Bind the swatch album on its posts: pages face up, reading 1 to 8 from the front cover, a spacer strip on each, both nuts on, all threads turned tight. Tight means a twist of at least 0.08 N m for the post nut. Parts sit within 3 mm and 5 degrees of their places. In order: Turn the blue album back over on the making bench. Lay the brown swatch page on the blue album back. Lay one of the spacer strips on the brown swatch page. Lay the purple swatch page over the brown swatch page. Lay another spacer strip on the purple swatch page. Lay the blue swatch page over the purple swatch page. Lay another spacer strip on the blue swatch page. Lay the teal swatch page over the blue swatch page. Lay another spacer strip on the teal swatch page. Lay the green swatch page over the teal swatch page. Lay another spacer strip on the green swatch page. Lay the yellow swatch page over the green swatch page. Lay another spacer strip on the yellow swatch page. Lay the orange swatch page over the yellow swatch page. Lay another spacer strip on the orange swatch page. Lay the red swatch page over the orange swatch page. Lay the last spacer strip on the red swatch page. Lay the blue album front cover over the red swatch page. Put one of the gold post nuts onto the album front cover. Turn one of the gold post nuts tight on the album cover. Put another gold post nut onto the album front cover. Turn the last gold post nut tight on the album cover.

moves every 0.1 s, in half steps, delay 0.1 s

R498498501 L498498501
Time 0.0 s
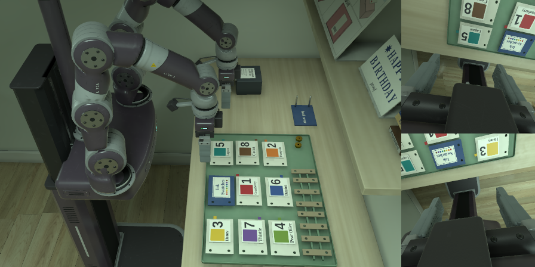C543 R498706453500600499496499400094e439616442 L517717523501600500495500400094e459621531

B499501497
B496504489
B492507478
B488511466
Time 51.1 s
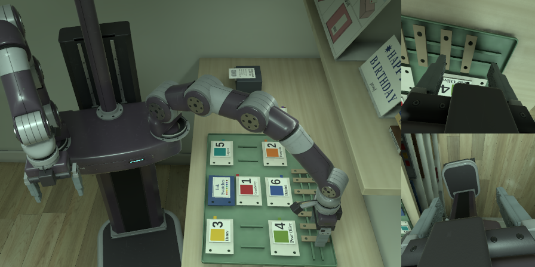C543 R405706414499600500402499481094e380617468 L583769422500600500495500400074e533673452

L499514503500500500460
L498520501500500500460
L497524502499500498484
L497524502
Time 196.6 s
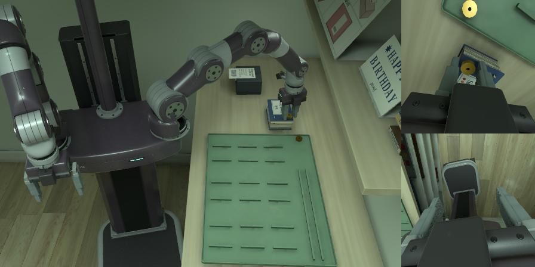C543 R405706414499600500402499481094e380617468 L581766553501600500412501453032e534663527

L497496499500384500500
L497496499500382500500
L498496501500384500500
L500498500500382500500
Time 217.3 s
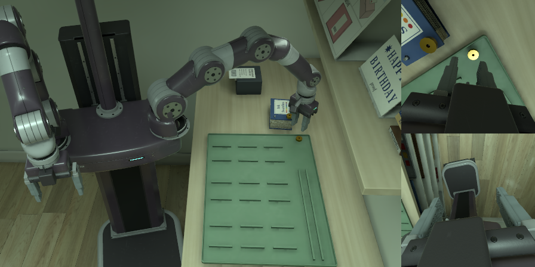C543 R405706414499600500402499481094e380617469 L588765537500600500574500433035e538663517

L504522486502430499500
L501516490501454497500
L499508494499478498500
L499502498500492500500
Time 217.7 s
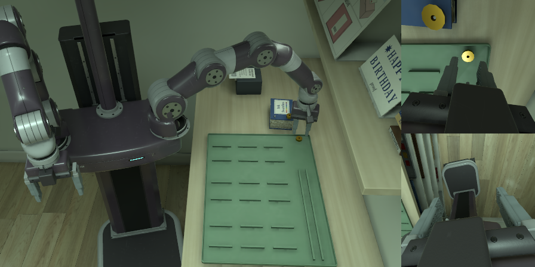C543 R405706414499600500402499481094e380617469 L589770534500600500598500478035e540667516

hold
L499498498
hold
hold
L497506499500508500500
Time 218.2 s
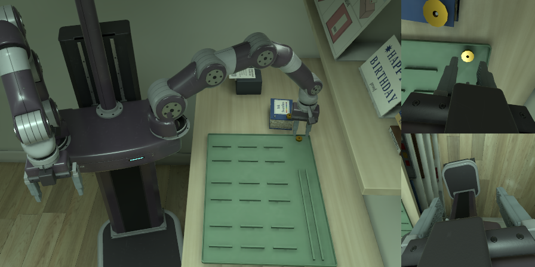C543 R405706414499600500402499481094e380617469 L589771534500600500598500482035e540667516

L496516500500518500500
L496522500500518500500
L498522501499514498500
L497522499499508498500
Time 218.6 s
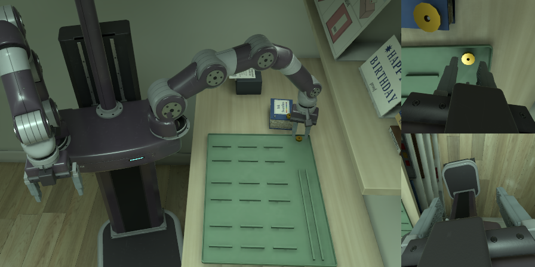C543 R405706414499600500402499481094e380617469 L589775534500600500596500471035e541671516

L497520499
L500514500
L500508500
L497502499
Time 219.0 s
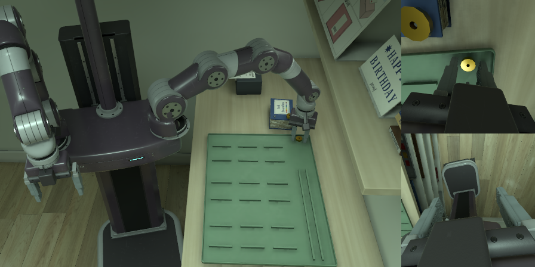C543 R405706414499600500402499481094e380617469 L589779534500600500595500469035e541673517

hold
hold
hold
L499498498500500500478
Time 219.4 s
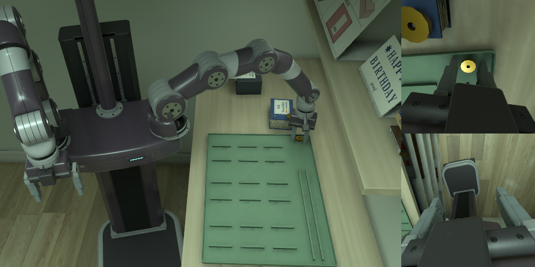C543 R405706414499600500402499481094e380617469 L589779534500600500595500469035e541673517

hold
hold
hold
L498496501
L498488501
